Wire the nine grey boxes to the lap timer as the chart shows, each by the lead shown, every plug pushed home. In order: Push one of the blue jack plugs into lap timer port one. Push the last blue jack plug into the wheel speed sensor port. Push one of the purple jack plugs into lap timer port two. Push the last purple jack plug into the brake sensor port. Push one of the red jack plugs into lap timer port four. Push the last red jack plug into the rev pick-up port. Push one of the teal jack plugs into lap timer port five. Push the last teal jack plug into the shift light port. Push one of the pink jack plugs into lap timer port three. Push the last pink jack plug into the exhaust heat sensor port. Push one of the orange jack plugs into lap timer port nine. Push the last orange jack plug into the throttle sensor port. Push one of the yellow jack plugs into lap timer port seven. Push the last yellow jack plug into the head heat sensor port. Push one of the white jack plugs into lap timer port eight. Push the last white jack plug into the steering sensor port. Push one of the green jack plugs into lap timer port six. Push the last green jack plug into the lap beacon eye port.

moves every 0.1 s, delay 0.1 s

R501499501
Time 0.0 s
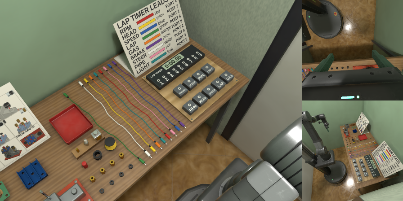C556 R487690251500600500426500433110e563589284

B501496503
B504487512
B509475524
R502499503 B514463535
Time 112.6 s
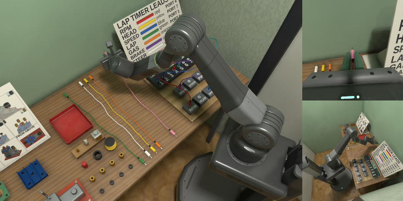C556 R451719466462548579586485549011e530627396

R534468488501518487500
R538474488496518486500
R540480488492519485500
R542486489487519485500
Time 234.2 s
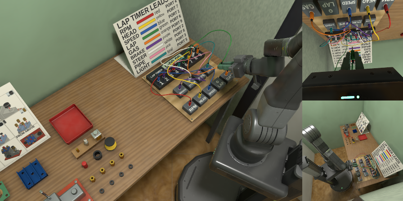C556 R582704434442559556430499429011e605585360

R515554520498493490500
R504554512494493495500
R498546506491496499500
R496535502492498500500
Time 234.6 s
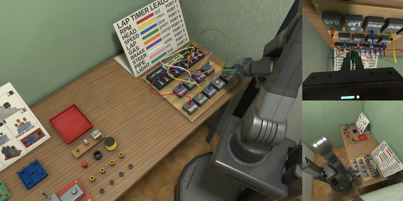C556 R591725443447568551437508423011e615593393

R497525500494498500500
R498513500
R499503500499500500500
hold
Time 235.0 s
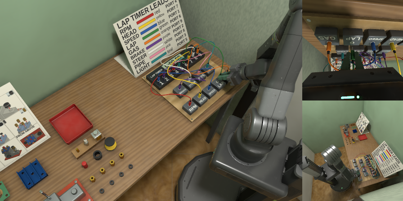C556 R590736444445572543439501421011e617601407

hold
hold
R499501499
R499503499
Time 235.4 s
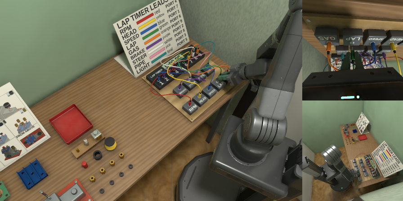C556 R590737444445572543439500421011e617601407

R500504499
R500505500
R499505500
R499505499
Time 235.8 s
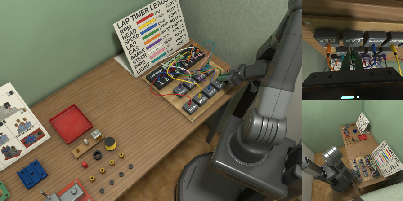C556 R590738444445572543439500421011e618602409

R500505499
R500505499
R499505499
R499506499
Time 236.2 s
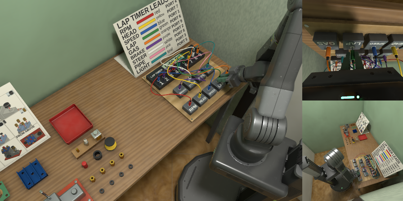C556 R590741444445572543439500421011e619604412

R499506499
R499506499
R499507499
R499508500
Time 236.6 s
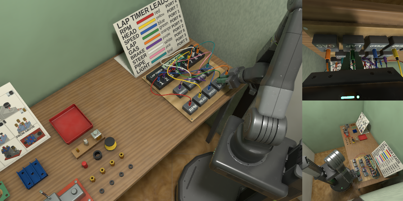C556 R590743444445571543439500421011e621606414

R499507499
R499500499500500500500
hold
hold
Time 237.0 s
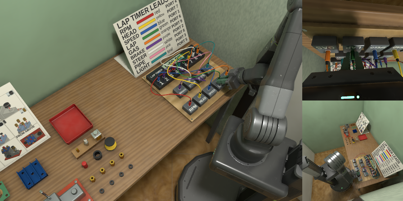C556 R590743444444571543439500421011e622607416

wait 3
R499500499500500500514
R499500499500500500509
hold
hold
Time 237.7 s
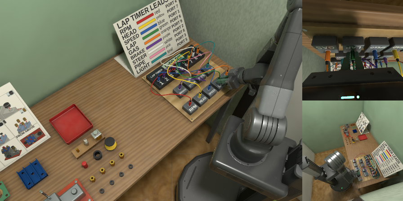C556 R589743444444571543439500421012e621607416

hold
hold
R500499499
R503495497499500498500
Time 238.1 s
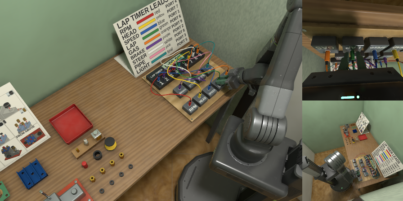C556 R589744444444571543439500421020e621607416

R506490495497500496500
R509485492496500495500
R511479490496500494500
R510473491498502496500
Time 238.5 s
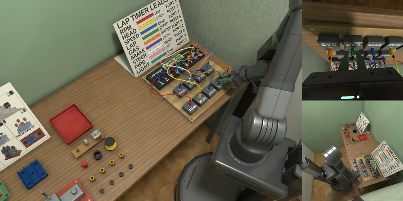C556 R592739442448575540439500421020e618601408

R507468495500503500500
R499460502501501502500
R492454508501499502500
R488454511
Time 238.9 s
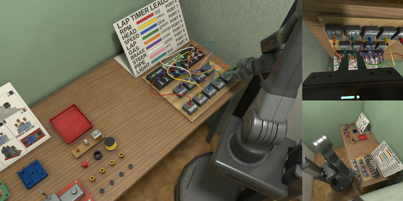C556 R594722441450576541437500422020e612591388

R487456513499499501500
R486456513497499500500
R486456513497499499500
R486459512499499498500
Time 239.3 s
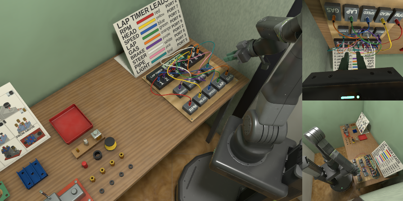C556 R589702447449577538439498421020e605585367

R488465511500500498500
R491473509
R493481506501500500500
R496490503502500500500
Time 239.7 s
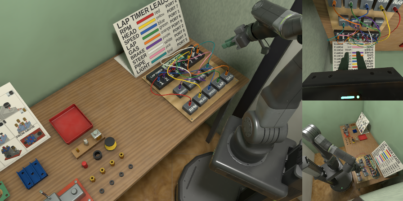C556 R584688451451578537439499421020e603584356

hold
hold
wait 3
R499500500
hold
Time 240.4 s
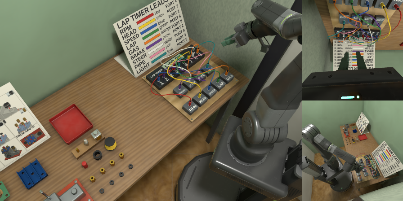C556 R584687452451578539439500421020e603584355

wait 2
R500500499500500500540
R500500499500500500540
R499500500500500500540
R499500500500500500540
R500500499500500500540
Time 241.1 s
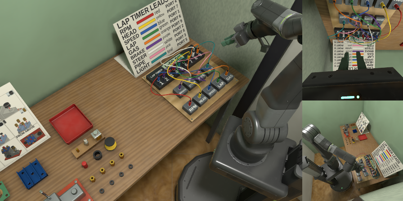C556 R584687452451578539439500421030e603584355

R500499499500500500540
R499499499500500500540
R499500500500500499540
R500500500500500499540
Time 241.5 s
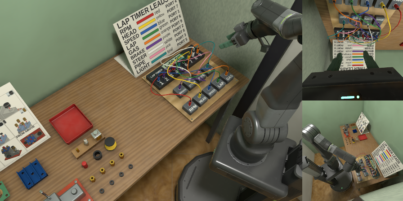C556 R584687452451578538439500421060e603584355

R500500499500500500536
hold
R499499499
hold
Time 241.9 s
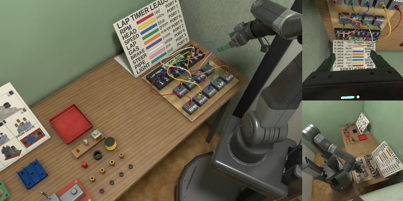C556 R584687452451578538439501421100e603584355

hold
hold
hold
hold
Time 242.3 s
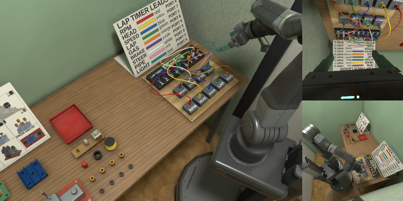C556 R584687452451578538439501421110e603584355

hold
hold
hold
hold
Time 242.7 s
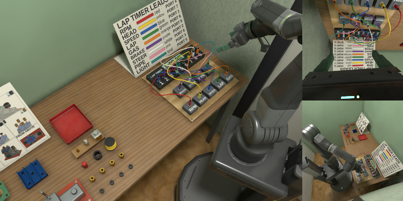C556 R584687452451578538439501421110e603584355

done
